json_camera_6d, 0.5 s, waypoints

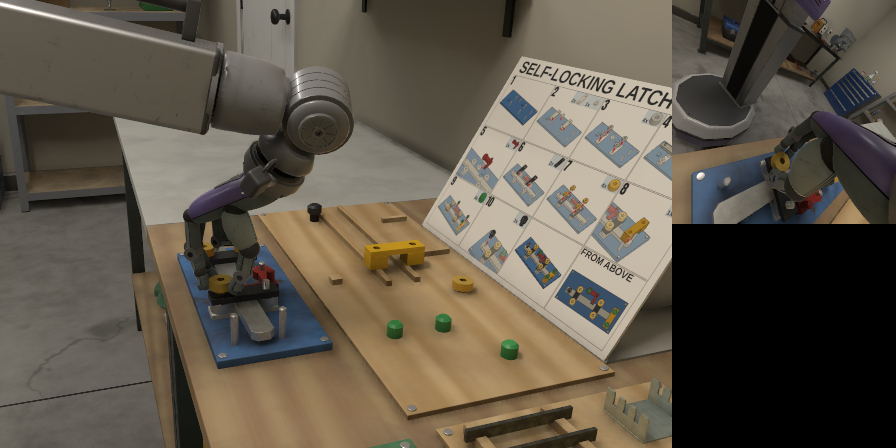R -130 62 759, -3 94 35, -89 -18 42, 20, tips 14 29 122, 24 63 122, 6 64 122, -8 29 71, -17 30 63. Base. Camera 376, 3 -94 -35
{"arm": {"position": [-0.130, 0.062, 0.759], "rotation": [-0.454, 0.299, -0.840, -0.891, -0.182, 0.416], "gripper": 0.020, "thumb": [0.014, 0.029, 0.122], "index": [0.024, 0.063, 0.122], "middle": [0.006, 0.064, 0.122], "ring": [-0.008, 0.029, 0.071], "little": [-0.017, 0.030, 0.063]}, "base": [0.000, 0.000, 0.000]}

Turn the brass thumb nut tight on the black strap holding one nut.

{"arm": {"position": [-0.131, 0.062, 0.760], "rotation": [-0.999, -0.026, -0.019, -0.009, -0.352, 0.936], "gripper": 0.004, "thumb": [0.016, 0.040, 0.118], "index": [0.023, 0.058, 0.121], "middle": [0.006, 0.059, 0.120], "ring": [-0.008, 0.028, 0.065], "little": [-0.016, 0.030, 0.059]}, "base": [0.000, 0.000, 0.000]}
